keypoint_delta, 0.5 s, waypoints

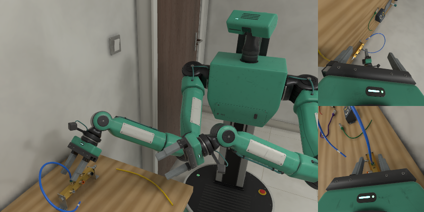R -304 614 667, -46 64 -61, -80 0 60, 44. L 19 529 609, -89 35 -30, -25 -91 -32, 110. Camera 721, 0 47 88, 100 0 0

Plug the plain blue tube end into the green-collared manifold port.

R536446549527498478470498521 L500500500499500501499500501
